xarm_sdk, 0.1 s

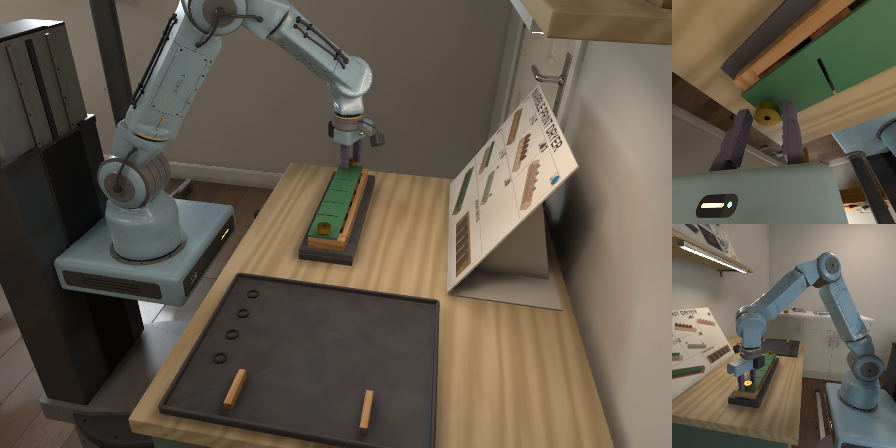R 475 201 70, 0 0 -100, -39 -92 0, 37. Base. Camera 654 -872 575, -16 84 -53, 98 20 2
arm.set_servo_cartesian([475.2, 201.3, 69.6, -180.0, 0.0, -23.1])
arm.set_gripper_position(439)
base.move(0.0, 0.0, 0.0)

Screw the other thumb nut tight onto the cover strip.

arm.set_servo_cartesian([483.4, 200.2, 69.5, -180.0, 0.0, 1.9])
base.move(0.0, -0.2, 0.0)
